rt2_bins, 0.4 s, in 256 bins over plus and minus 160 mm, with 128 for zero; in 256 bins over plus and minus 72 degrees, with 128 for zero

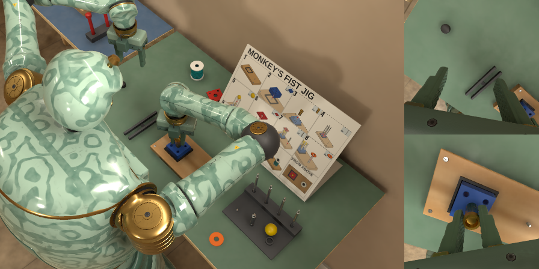R 354 24 76, -1 1 -100, 58 -81 -1, 21. L 398 294 198, 0 1 -100, 48 -88 0, 66. Base. Camera -83 -549 1158, 39 41 -83, 73 -68 1

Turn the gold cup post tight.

0 128 128 129 128 127 49 255 128 128 128 128 128 128 102 128 128 128
